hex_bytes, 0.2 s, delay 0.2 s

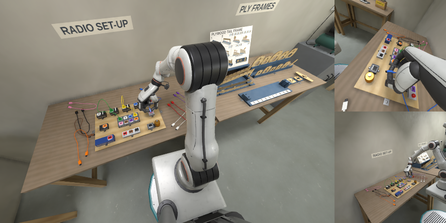R -115 625 451, 12 96 -24, -96 5 -28, 0, tips 25 55 154, 27 78 155, 9 64 89, -15 61 80, -31 60 73. Base. Camera 715, 0 81 58, 100 0 0

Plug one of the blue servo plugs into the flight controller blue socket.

80288972F87D6EE9DDFFF800800800800800800800800800800800800800800800800800800
